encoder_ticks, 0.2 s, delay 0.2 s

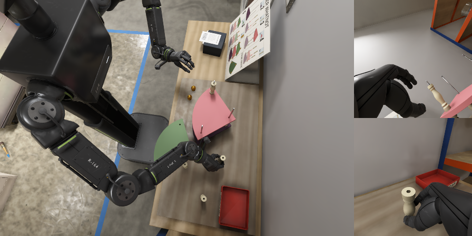R joints 47 35 -87 78 -4 -53 152, 603 -187 65, 50 39 -77, 60 -80 -1, 8, tips 12 25 104, 13 53 104, 6 38 53, -9 36 47, -18 35 42. L joints 40 66 -108 113 -99 -72 146, 403 190 212, 82 -43 -37, -33 17 -93, 40, tips 13 -13 105, 20 -66 105, 5 -66 106, -9 -34 55, -18 -33 50. Torso joints 925. Base. Camera 491 -308 941, -14 32 -94, 98 17 -8
2578,2447,1064,2940,2006,1447,3777,8,12,25,104,13,53,104,6,38,53,-9,36,47,-18,35,42,2505,2798,822,3330,918,1231,3704,40,13,-13,105,20,-66,105,5,-66,106,-9,-34,55,-18,-33,50,925,0,0,2048

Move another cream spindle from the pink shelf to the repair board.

2563,2425,1066,2902,1987,1458,3791,0,14,36,101,14,44,102,6,38,53,-9,36,46,-18,35,42,2505,2798,822,3329,917,1231,3704,40,13,-13,105,20,-66,105,5,-65,106,-9,-34,55,-18,-33,50,925,0,0,2048
